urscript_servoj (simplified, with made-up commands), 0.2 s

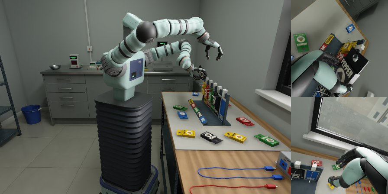R joints 123 45 -89 80 -104 70 -126, 566 11 431, 2 34 -94, 100 0 2, 34, tips 12 16 104, 18 63 105, 3 63 105. L joints 105 52 -94 117 124 -143 -28, 488 230 293, 84 53 -14, 38 -37 85, 51, tips 12 -6 104, 17 -69 105, 4 -70 105. Torso joints 301. Base. Camera 650 -1030 538, -41 85 -33, 90 43 0
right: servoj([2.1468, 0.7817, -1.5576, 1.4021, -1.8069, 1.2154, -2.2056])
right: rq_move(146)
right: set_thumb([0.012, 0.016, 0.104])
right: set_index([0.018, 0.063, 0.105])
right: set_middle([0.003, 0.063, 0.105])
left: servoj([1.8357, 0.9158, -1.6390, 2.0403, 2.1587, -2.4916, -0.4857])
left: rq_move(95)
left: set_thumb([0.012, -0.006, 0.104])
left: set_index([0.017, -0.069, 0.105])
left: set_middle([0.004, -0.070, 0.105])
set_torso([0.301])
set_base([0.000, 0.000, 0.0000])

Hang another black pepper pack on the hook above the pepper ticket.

right: set_index([0.018, 0.062, 0.105])
left: servoj([1.8871, 0.8366, -1.7249, 2.0324, 2.1599, -2.4727, -0.5639])
left: rq_move(142)
left: set_thumb([0.012, -0.019, 0.103])
left: set_index([0.018, -0.061, 0.104])
left: set_middle([0.004, -0.066, 0.104])
set_base([0.000, 0.000, 0.0004])
